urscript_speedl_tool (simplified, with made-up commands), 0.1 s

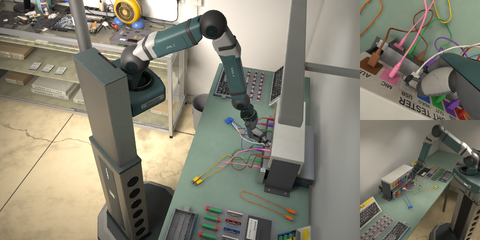R 396 1091 1015, 88 37 -30, -29 92 26, 0, tips 47 49 117, 20 51 122, 5 40 64. Base. Camera 1255, 0 69 72, 100 0 0

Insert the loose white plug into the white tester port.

speedl(in_tool([0.000, 0.000, 0.000, 0.03, -0.06, -0.01]), a=5)
rq_move(255)
set_thumb([0.000, 0.000, 0.000])
set_index([0.003, 0.023, 0.007])
set_middle([0.000, 0.000, 0.000])
set_base([0.000, 0.000, 0.00])
